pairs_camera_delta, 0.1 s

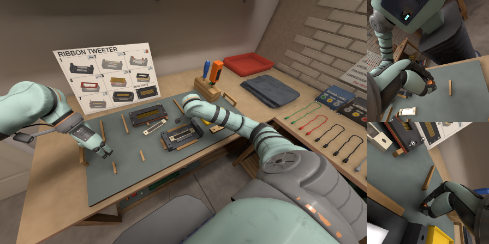R 35 -32 663, 23 55 80, -29 -75 60, 4, tips 13 28 104, 13 51 106, 5 38 53. L -263 102 397, -7 63 77, -93 -32 18, 8, tips 13 -28 104, 18 -49 105, 4 -49 105. Base. Camera 515, 7 -64 -77

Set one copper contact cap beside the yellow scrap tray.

R: position x=+0 y=+0 z=+1 grip=+1 thumb thumb_x=+0 thumb_y=-1 thumb_z=+0 index index_x=+1 index_y=+0 index_z=+0 middle middle_x=+0 middle_y=-1 middle_z=+1 | L: position x=+1 y=+0 z=+0 grip=-8 thumb thumb_x=-1 thumb_y=-7 thumb_z=-2 index index_x=+0 index_y=+3 index_z=-1 middle middle_x=+0 middle_y=+5 middle_z=-2 | base forward=+0 left=+0 turn_left=+0.0
